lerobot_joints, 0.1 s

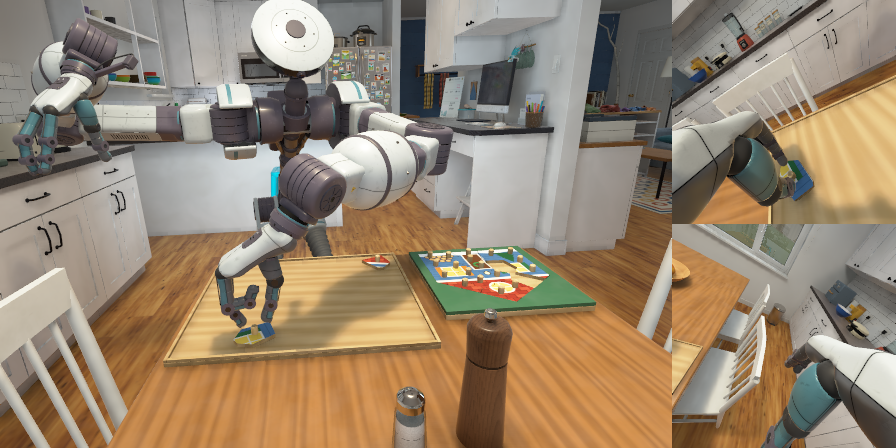R joints 118 100 -56 129 -105 93 -119, 519 -537 312, 0 0 -100, 82 -57 0, 119, tips 21 -14 152, 30 130 154, 6 130 155. L joints 117 6 -85 65 104 -60 -40, 810 -240 55, 0 1 -100, 3 100 1, 11, tips 22 -36 153, 23 -80 155, 8 -55 92. Torso joints 292. Base. Camera 1424 -269 407, -91 28 -31, 30 95 -4
{"right_j1.pos": 118.5, "right_j2.pos": 99.6, "right_j3.pos": -56.0, "right_j4.pos": 129.4, "right_j5.pos": -105.1, "right_j6.pos": 93.2, "right_j7.pos": -118.8, "right_grip.pos": 100, "right_thumb_x.pos": 21.3, "right_thumb_y.pos": -13.6, "right_thumb_z.pos": 151.9, "right_index_x.pos": 29.9, "right_index_y.pos": 129.6, "right_index_z.pos": 153.6, "right_middle_x.pos": 5.8, "right_middle_y.pos": 130.3, "right_middle_z.pos": 154.5, "left_j1.pos": 117.5, "left_j2.pos": 6.4, "left_j3.pos": -85.2, "left_j4.pos": 64.8, "left_j5.pos": 103.6, "left_j6.pos": -60.3, "left_j7.pos": -39.7, "left_grip.pos": 9, "left_thumb_x.pos": 21.6, "left_thumb_y.pos": -36.2, "left_thumb_z.pos": 153.5, "left_index_x.pos": 23.3, "left_index_y.pos": -80.1, "left_index_z.pos": 155.4, "left_middle_x.pos": 8.3, "left_middle_y.pos": -54.8, "left_middle_z.pos": 92.3, "t1.pos": 291.6, "forward.pos": 0.0, "left.pos": 0.0, "turn_left.pos": 0.0}

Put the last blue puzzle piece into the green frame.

{"right_j1.pos": 118.5, "right_j2.pos": 99.6, "right_j3.pos": -56.0, "right_j4.pos": 129.4, "right_j5.pos": -105.0, "right_j6.pos": 93.2, "right_j7.pos": -118.8, "right_grip.pos": 100, "right_thumb_x.pos": 21.2, "right_thumb_y.pos": -13.5, "right_thumb_z.pos": 151.9, "right_index_x.pos": 30.0, "right_index_y.pos": 129.5, "right_index_z.pos": 153.6, "right_middle_x.pos": 5.7, "right_middle_y.pos": 130.2, "right_middle_z.pos": 154.5, "left_j1.pos": 116.7, "left_j2.pos": 6.4, "left_j3.pos": -85.3, "left_j4.pos": 64.6, "left_j5.pos": 103.1, "left_j6.pos": -59.9, "left_j7.pos": -40.0, "left_grip.pos": 2, "left_thumb_x.pos": 21.6, "left_thumb_y.pos": -42.0, "left_thumb_z.pos": 153.5, "left_index_x.pos": 24.0, "left_index_y.pos": -73.7, "left_index_z.pos": 155.3, "left_middle_x.pos": 8.3, "left_middle_y.pos": -54.9, "left_middle_z.pos": 92.5, "t1.pos": 291.6, "forward.pos": 0.2, "left.pos": 0.1, "turn_left.pos": 0.0}
